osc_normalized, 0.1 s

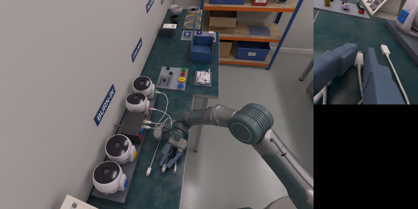R 628 -62 18, 12 94 -31, 99 -13 0, 15. Base. Camera 463 276 866, 30 -59 -75, -92 -39 -6

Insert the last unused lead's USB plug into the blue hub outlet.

[0.000, 0.000, 0.000, 0.000, 0.000, 0.000, 1.00, 0.000, 0.000, 0.000]
